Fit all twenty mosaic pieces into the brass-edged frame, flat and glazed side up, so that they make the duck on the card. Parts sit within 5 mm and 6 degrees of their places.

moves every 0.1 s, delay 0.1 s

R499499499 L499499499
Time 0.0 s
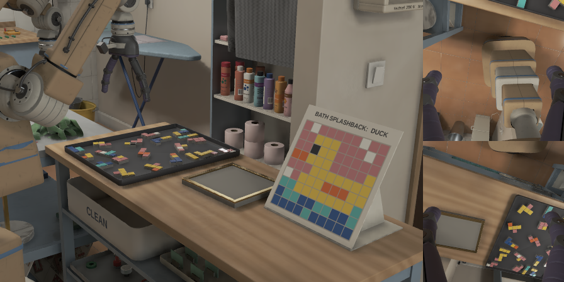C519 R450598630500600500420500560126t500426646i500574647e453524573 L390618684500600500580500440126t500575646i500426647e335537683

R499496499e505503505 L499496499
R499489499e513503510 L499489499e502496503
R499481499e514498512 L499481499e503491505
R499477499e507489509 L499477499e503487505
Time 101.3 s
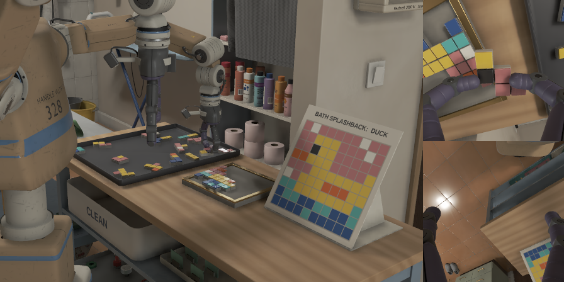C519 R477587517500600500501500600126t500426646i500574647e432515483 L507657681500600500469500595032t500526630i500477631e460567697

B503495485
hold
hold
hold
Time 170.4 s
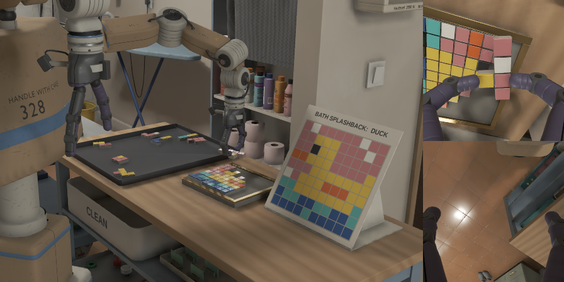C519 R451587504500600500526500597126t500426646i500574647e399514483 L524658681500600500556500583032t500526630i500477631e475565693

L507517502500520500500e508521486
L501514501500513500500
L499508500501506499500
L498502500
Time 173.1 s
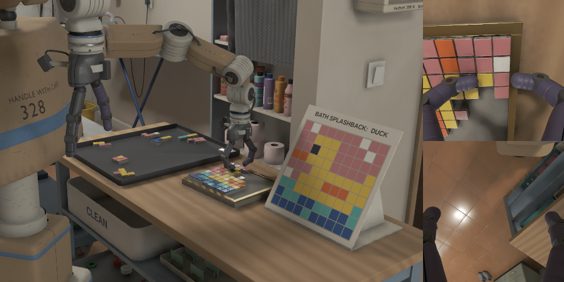C519 R451587504500600500526500597126t500426646i500574647e399514483 L527669681500600500575500566038t500529630i500474631e478574687

Li500497500
hold
hold
hold
L498494499
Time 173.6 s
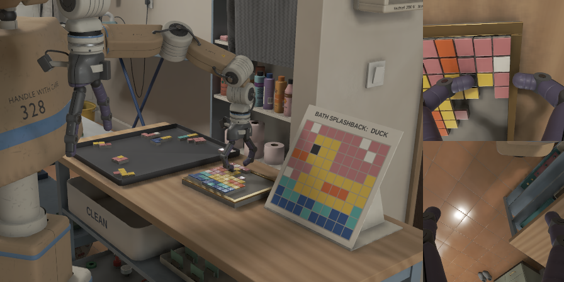C519 R451587504500600500526500597126t500426646i500574647e399514483 L527669681500600500575500566043t500530630i500470631e478574687

L498488499500499500500
L499479500500494499500i500501500
L497472500500489500500
L494465498500484500500
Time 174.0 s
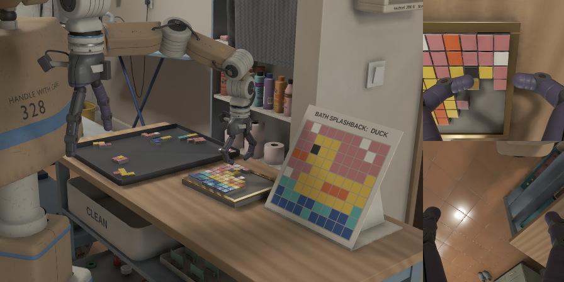C519 R451587504500600500526500597126t500426646i500574647e399514483 L527663682501600500571500571043t500530630i500470631e477571688

L489462497500481500500
L484466495500482500500
L481475494500485501500e491483511
L486486496500491501500
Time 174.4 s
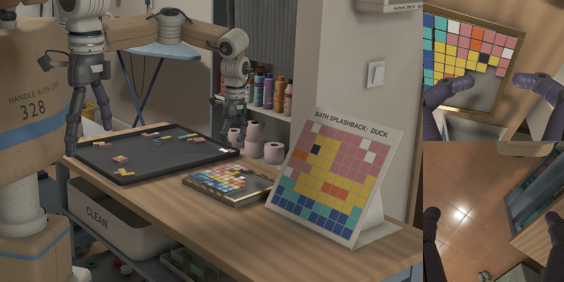C519 R451587504500600500526500597126t500426646i500574647e399514483 L522649680501600500550500587042t500530630i500471631e473564695

hold
hold
hold
hold
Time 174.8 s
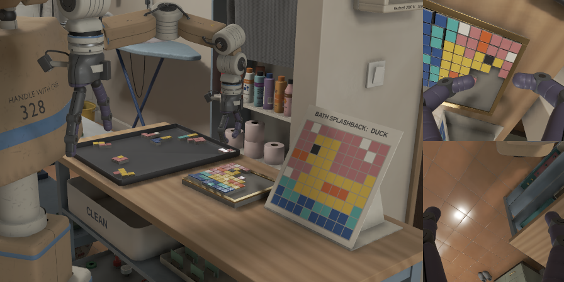C519 R451587504500600500526500597126t500426646i500574647e399514483 L520647680500600500546500589042t500530630i500471631e472561697

B495505507
B487514519
L497498503500500500500 B480522530
B473528540
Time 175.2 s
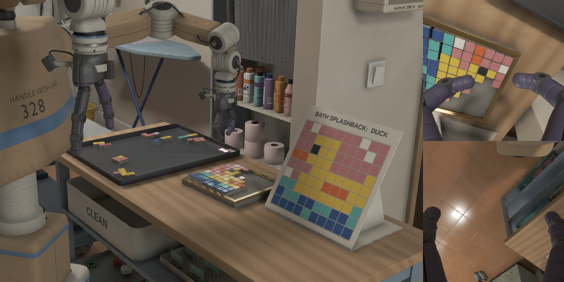C519 R452587510500600500522500598126t500426646i500574647e400514487 L514647689500600500542500591042t500530630i500471631e467561703

L498500502 B467534547
B464537551
B465536550
B469532546
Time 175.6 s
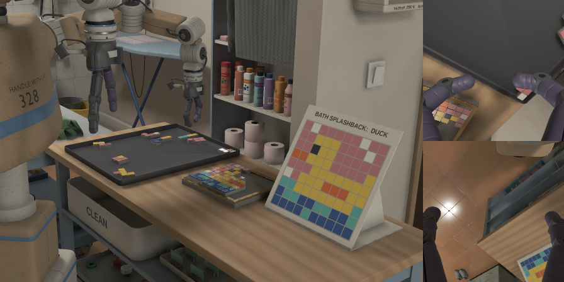C519 R452587540500600500508500600126t500426646i500574647e404514506 L487647725500600500529500596042t500530630i500471631e441561729

B475526537
B482519526
B491510513
hold
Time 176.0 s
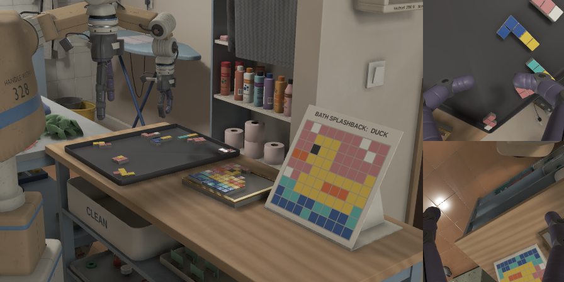C519 R450587558500600500498500600126t500426646i500574647e406515522 L467647746500600500519500598042t500530630i500471631e417561747

hold
hold
hold
hold
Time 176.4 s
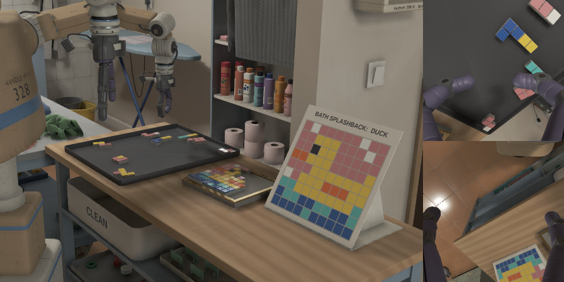C519 R450587558500600500498500600126t500426646i500574647e406515524 L467647746500600500519500598042t500530630i500471631e416561749

hold
hold
hold
hold
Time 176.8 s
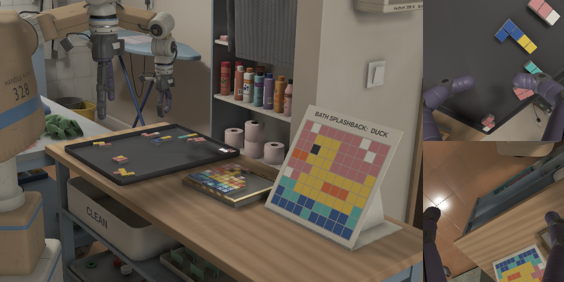C519 R450587558500600500498500600126t500426646i500574647e406514524 L467647746500600500519500598042t500530630i500471631e416561749

L494503510500489500500t500497500i500503500
L490510521500478500500t500494500i500505500
L489518526500472499500t500499499i500502499
L490524524500469499500t500497498i500504498
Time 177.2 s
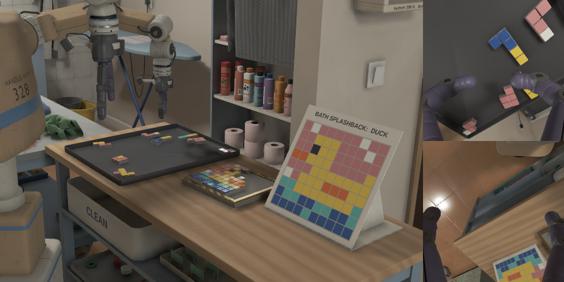C519 R450587558500600500498500600126t500426646i500574647e406514523 L465651752500600500497500600035t500526630i500474631e414563750

L491530518500467499500t500501500i500501500
L494533511500468499500t500499500i500504499
L497529504501475500500t500499501i500501501
L499523500501483500500t500498500i500503500
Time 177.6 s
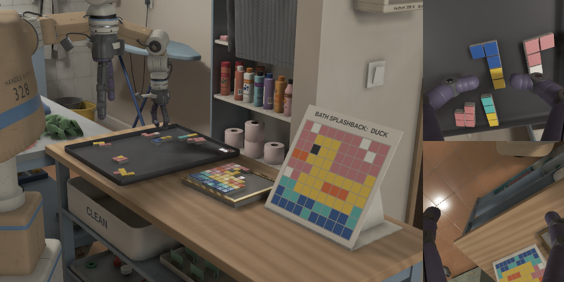C519 R450587558500600500498500600126t500426646i500574647e406514523 L462665760500600500451500587032t500526630i500477630e412572752

L499516499500490499500t500501500i500499501
L499508499500497499500t500499500
L498503499
hold
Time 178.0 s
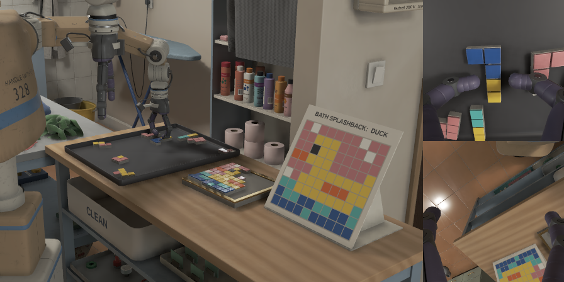C519 R450587558500600500498500600126t500426646i500574647e406514523 L462672760500600500441500581031t500525630i500477631e414576751

L499498499
hold
Lt500495500i500505500
L499501499
L499504499i500505500
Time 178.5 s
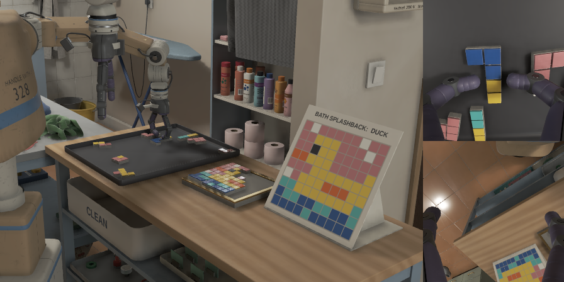C519 R450587558500600500498500600126t500426646i500574647e406514524 L462672760501600500441500581026t500521630i500478631e414577751

L498502499500501500500t500498500i500505500
Lt500498500i500505500
L499498499t500498500i500505500
Lt500497500i500505500
